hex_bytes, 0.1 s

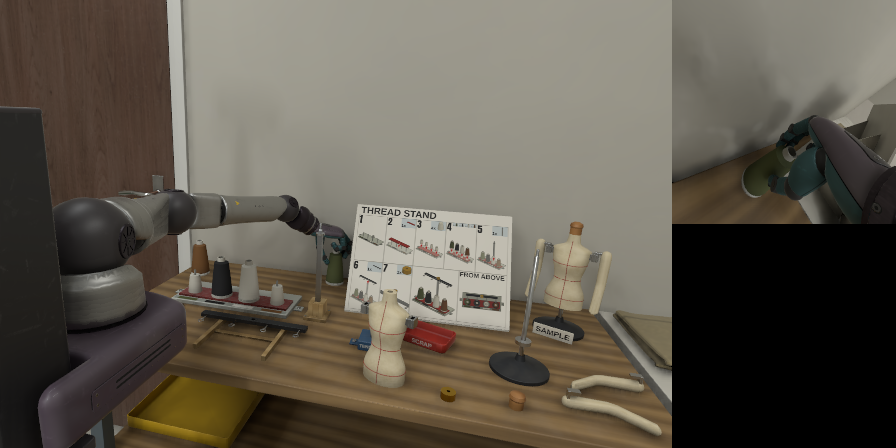R 19 422 1273, 27 95 12, 87 -30 38, 41, tips 15 15 124, 24 68 126, 6 73 125, -10 40 66, -21 39 59. Base. Camera 507, 1 24 97, 100 -5 0

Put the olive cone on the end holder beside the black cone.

800800800800800800AA780C86D7F37F47CA8028017C97F3800800800800800800800800800
